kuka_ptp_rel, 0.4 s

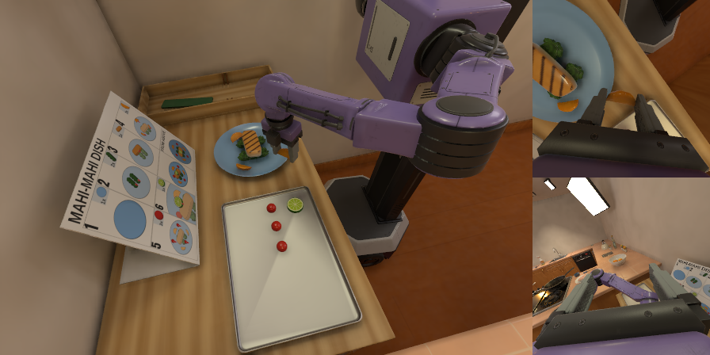R joints 166 39 56 118 56 -20 107, 371 78 554, 22 97 -7, 97 -23 -10, 94. L joints 104 56 70 114 74 93 -107, 436 195 91, -10 -9 -99, -72 70 1, 49. Torso joints 730. Camera 508 701 593, -1 -64 -77, -99 10 -7

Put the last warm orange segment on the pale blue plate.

L: PTP_REL {A1 -2.81, A2 -17.76, A3 1.59, A4 -9.30, A5 1.35, A6 0.13, A7 -17.31}
L: GRIP(46.9)
